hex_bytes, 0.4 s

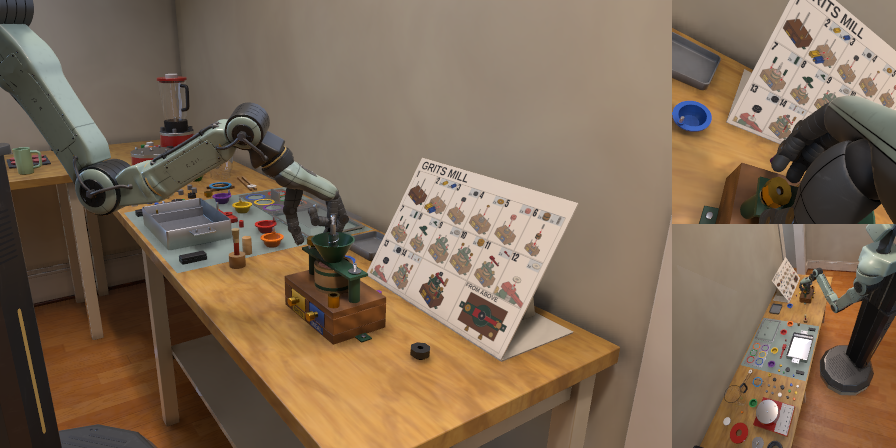R -46 397 1074, 0 100 0, 97 0 24, 39, tips 19 27 149, 31 85 150, 8 85 149, -13 49 79. Base. Camera 1327, 0 33 94, 100 0 0

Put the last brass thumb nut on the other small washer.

AF774977E7FA80077DA6980C7FB80380180D7FF80080C801800800800800800800
